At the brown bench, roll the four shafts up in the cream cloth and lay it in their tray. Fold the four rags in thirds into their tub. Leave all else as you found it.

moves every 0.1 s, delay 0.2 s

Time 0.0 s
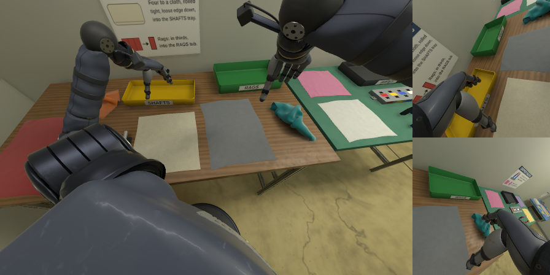C556 R546564337500600500559500581096t515488623i521606624m504606625r487607622l472604602e595526267 L452586364500600500441500419096t515512623i521394624m504394625r487393622l472396602e397593306 E536557

hold
E508490
E527465
E551432
E571406
E577397
E568409
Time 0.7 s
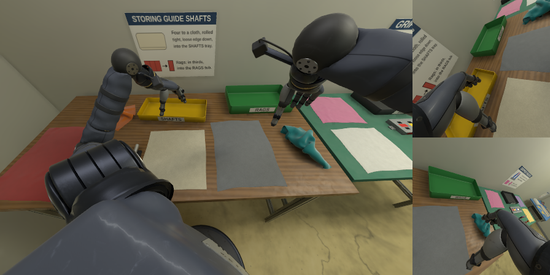C544 R564568325500600500572500570096t515488623i521606624m504606625r487607622l472604602e600530247 L476590368500600500428500430096t515512623i521394624m504394625r487393622l472396602e411598320 E546544

E546439
hold
hold
hold
hold
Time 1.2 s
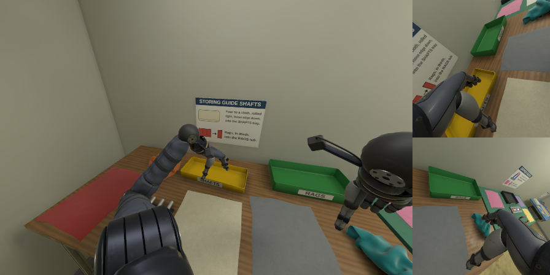C525 R585575303500600500587500550096t515488623i521606624m504606625r487607622l472604602e601537219 L511597367500600500413500450096t515512623i521394624m504394625r487393622l472396602e436605337 E560525

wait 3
B498500505
B493500515
B488500528
L496499500 B483499540
R496499500 B478499550
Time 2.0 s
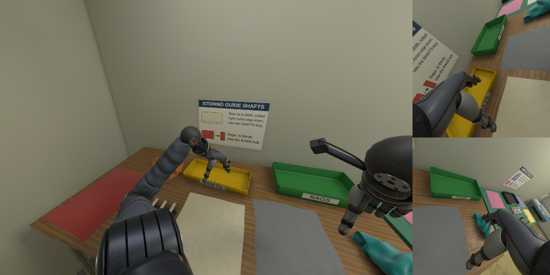C525 R585575303500600500587500549096t515488623i521606624m504606625r487607622l472604602e600538219 L511597367500600500413500451096t515512623i521394624m504394625r487393622l472396602e436605337 E560525

B474499558
R499499500 B471498566
L499499498 B469498573
R498499500 L498500499 B467498576
B466497578
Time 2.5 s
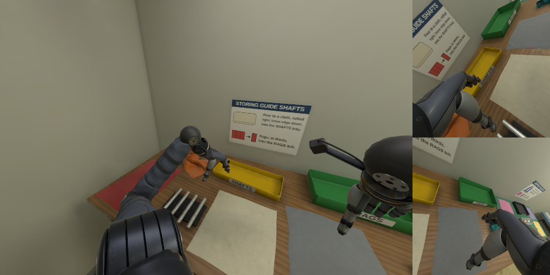C525 R585575303500600500587500549096t515488623i521606624m504606625r487607622l472604602e599538221 L511597367500600500413500451096t515512623i521394624m504394625r487393622l472396602e432605334 E560525

B465497580
B466497577
B467498572
B469498568
B472498562
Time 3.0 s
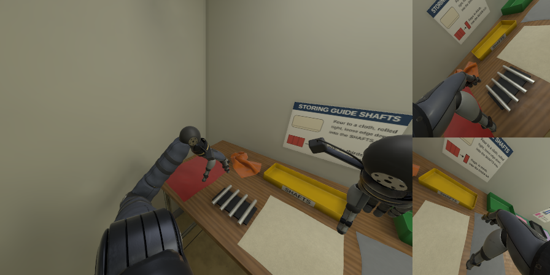C525 R585575303500600500587500549096t515488623i521606624m504606625r487607622l472604602e599537221 L511598367500600500413500451096t515512623i521394624m504394625r487393622l472396602e433605334 E560525

R501500499 B477498555
B481499544
R503501499 L503500500 B485499533
B490499522
L502499499 B496499510
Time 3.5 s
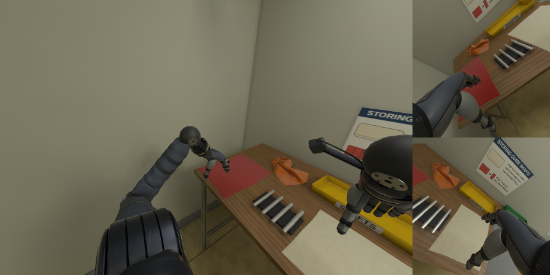C525 R585575303500600500587500549096t515488623i521606624m504606625r487607622l472604602e600537220 L511598367500600500413500451096t515512623i521394624m504394625r487393622l472396602e436605335 E560525

R502500499 L503500500
hold
L501500500
hold
hold
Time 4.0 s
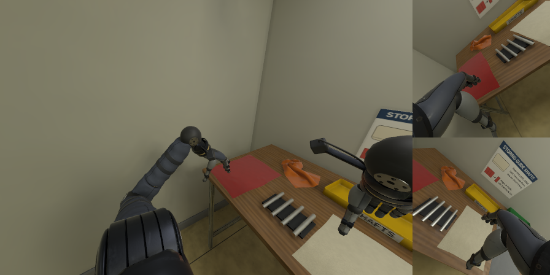C525 R585575303500600500587500549096t515488623i521606624m504606625r487607622l472604602e600537219 L511598367500600500413500451096t515512623i521394624m504394625r487393622l472396602e436605337 E560525

R500500500
hold
hold
hold
B500500500 E499501
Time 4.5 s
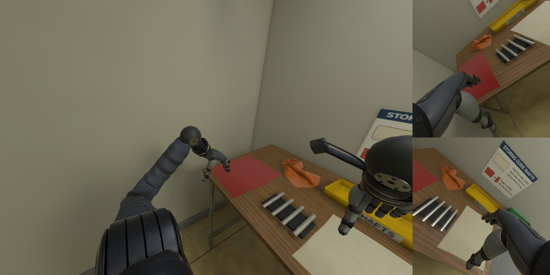C525 R585575303500600500587500549096t515488623i521606624m504606625r487607622l472604602e601537219 L511597367500600500413500451096t515512623i521394624m504394625r487393622l472396602e437605337 E560525

E486507
E460519
E426535
E395550
E375560
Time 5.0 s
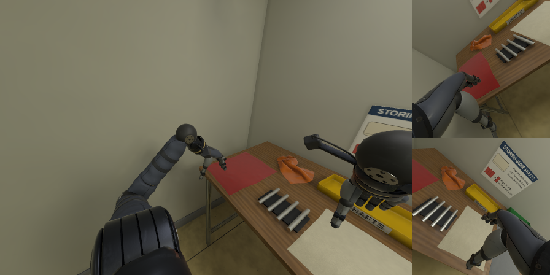C527 R578574310500600500582500557096t515488623i521606624m504606625r487607622l472604602e601537228 L499596367500600500418500443096t515512623i521394624m504394625r487393622l472396602e427604331 E555527

E371562
E385556
E413542
hold
hold
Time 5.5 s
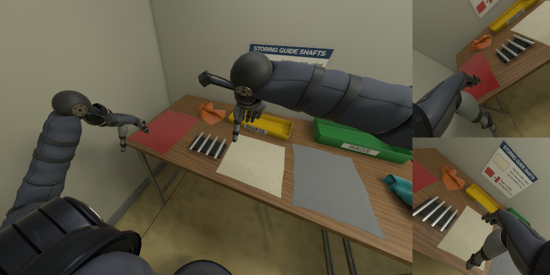C544 R514567344500600500533500594096t515488623i521606624m504606625r487607622l472604602e581530290 L416590343500600500467500406096t515512623i521394624m504394625r487393622l472396602e380597271 E519545

hold
hold
hold
hold
hold
R512504496 L513504506500507500500t500499500r500503500l500502501
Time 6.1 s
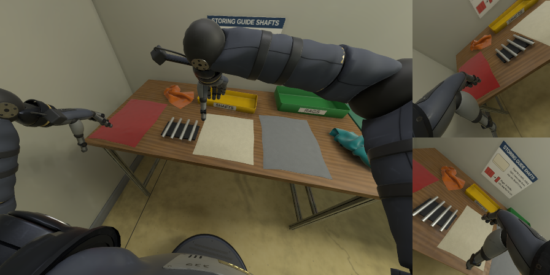C548 R500566345500600500521500598096t515488623i521606624m504606625r487607622l472604602e573529301 L403589332500600500479500402096t515512623i521394624m504394625r487393622l472396602e376596257 E512548

R525508492 L526507513500514500500t500492502i500504501m500502500r500506500l500504502
R532510491 L532508516500518500500t500497501i500503501m500503500r500503500l500502501
R531509491 L533508516500518500500t500494501i500506501m500505500r500505500l500501501
R529509491 L531509516500517500500i500505500m500505500r500504500
R528509491 L530509515501517500500t500496500i500505500m500505500r500505500l500504502
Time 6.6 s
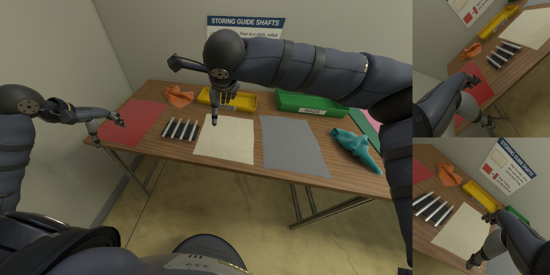C548 R511570342500600500521500598096t515488623i521606624m504606625r487607622l472604602e584531298 L415592338500600499457499410094t515507624i521398625m504397625r488398622l472398604e374592262 E512548

R529510491 L531509516501518499500t500497500i500504500m500505500r500504500l500502501
R530510491 L532509516501518499500t500497500i500505500m500505500r500505500l500505502
R530509491 L531508516500517499500t500496500i500505500m500505500r500505500l501505502
R529509490 L531508516500517499500i500504500m500505500r500505500l501506503e509498528
R529509490 L531509516501517499500t500497500i500504500m500505500r500504500l500505502
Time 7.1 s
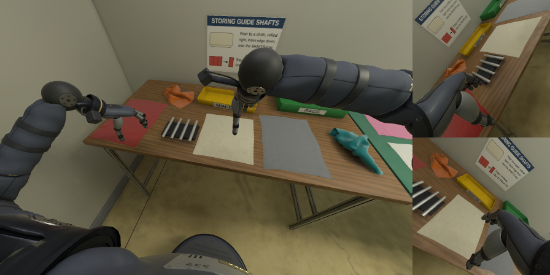C548 R527575337500600500521500598096t515488623i521606624m504606625r487607622l472604602e600535291 L431597347499600499431499428079t515501625i521407625m504405625r488406622l472404606e373583272 E512548

R529509491 L532509516501518499500t500497500i500505500m500505500r500505500l500506502
R529509491 L532509516501518500500t500497500m500505500r500504500
R530510491 L532508516500518500500t500493500i500505500m500505500r500505500l500505501
R530510491 L531508516500517500500t500497500i500504500m500505500r500504500
R529509491 L531508516501517499500t500494500i500505500m500505500r500505500l500505500
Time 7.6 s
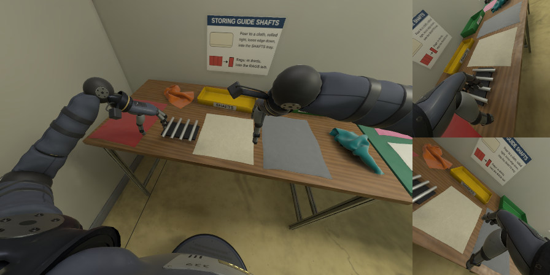C548 R543580332500600500521500598096t515488623i521606624m504606625r487607622l472604602e614540280 L448602355500600500411499454067t515495625i521414625m504413625r488413622l472412609e385589290 E512548

R529509490 L531509515501517499500t500497500i500504500m500505500r500505500
R529510490 L531509515500517500500t500493500i500505500m500505500r500505500l500504500
R530510491 L531509515500517500500t500497500i500505500m500505500r500504500l500503500
R530509491 L531508516501517500500t500493500i500505500m500505500r500505500l500504500
R529509491 L531508516501517500500t500496500i500505500m500505500r500505500l500504500
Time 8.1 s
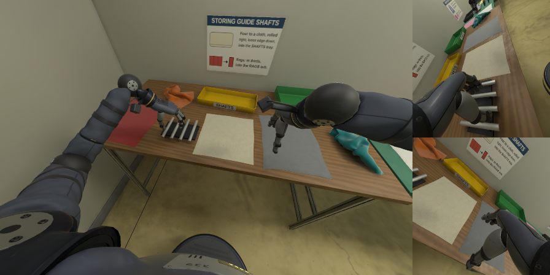C548 R558585327500600500521500598096t515488623i521606624m504606625r487607622l472604602e626545266 L464607364500600499401500485052t515488625i521421625m504421625r488421622l472419609e401592305 E512548

R529509491 L530508515500517500500t500496500i500505500m500505500r500505500l500504500
R529509491 L530509515500517500500t500496500i500504500m500505500r500504500l500504500
R527509491 L529508514501516500500t500495500i500503500l500503500
R517506494 L518505509501510500500t500495500l500502500
L506501503t500493499i500504500m500502500
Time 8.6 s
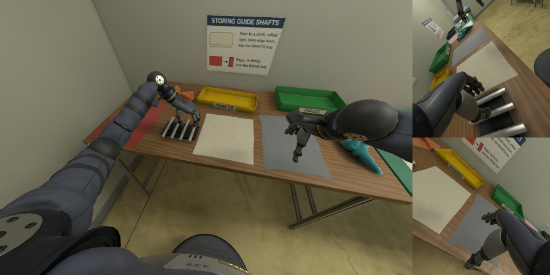C548 R574590323500600500521500598096t515488623i521606624m504606625r487607622l472604602e634549249 L481611372500600500401500516038t515481625i521428625m504428625r488427622l472425609e420589316 E512548

Lt500498500i501500500m499500500
Li500499500
L500500500500500500500m500499500
L501500500
R501500500
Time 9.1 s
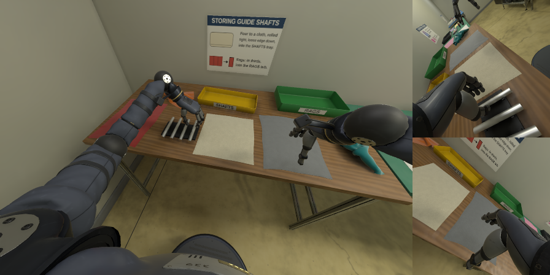C548 R575591322500600500521500598096t515488623i521606624m504606625r487607622l472604602e635549248 L482612373500600500402500519034t515477625i521429625m503429625r488428622l472426609e422589317 E512548

R501499500
hold
hold
hold
L500505501t500499500i500501500m500501500r500502500l500501500
L500510501t500498500m500501500r500503500l500503500
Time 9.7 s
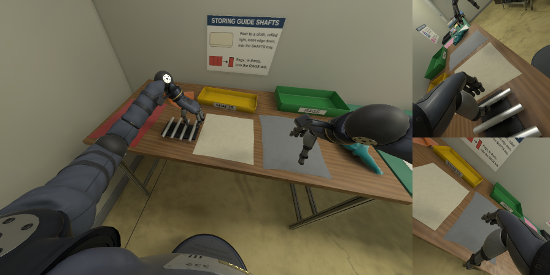C548 R576590322500600500521500598096t515488623i521606624m504606625r487607622l472604602e634549248 L482612373500600500402500519034t515477625i521429625m504428625r488428622l472426609e422589317 E512548

L500512501t500493499i500503500
L500511501t500498500i500503500m500503500r500502500l500503500
L500512500t500493498i500504499m500502499
L500511500t500501500i500501500m500502500
L500509501
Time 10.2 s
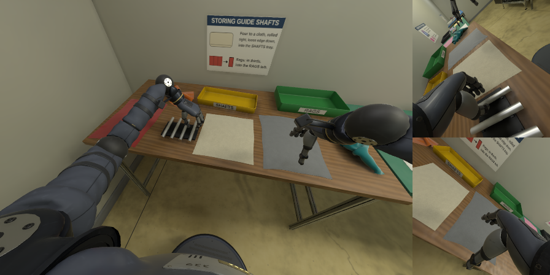C548 R576590322500600500521500598096t515488623i521606624m504606625r487607622l472604602e634549248 L482617373500600500402500519027t515473624i521432625m504431625r488431622l472429609e422591316 E512548

L500507501
L500506500
L500505499
L499505499
L499505500
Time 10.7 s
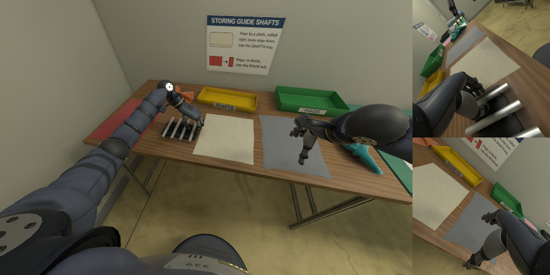C548 R576590322500600500521500598096t515488623i521606624m504606625r487607622l472604602e634549248 L482621374500600500402500519027t515474624i521432625m504432625r488431621l472430609e422592316 E512548

L500504500
hold
L500500500
Lt500497500i500503500m500504500r500504500l500504500
Lt501489498i500506499m500503499
